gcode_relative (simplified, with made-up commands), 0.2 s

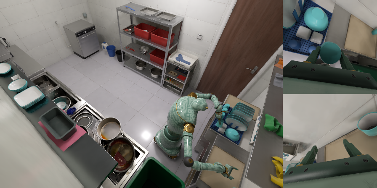R 587 -481 990, 89 12 -43, -19 -77 -61, 85. L 475 60 1015, 44 -36 -82, -30 -92 25, 60. Base. Camera -202 -1011 2499, -19 62 -76, 95 30 1

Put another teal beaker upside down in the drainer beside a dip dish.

T1 G91 G1 X7.4 Y-25.0 Z-4.2 A-3.5 B8.1 C-5.6 S84.9
T2 G91 G1 X-1.5 Y22.4 Z-3.3 A6.4 B1.1 C1.3 S50.4
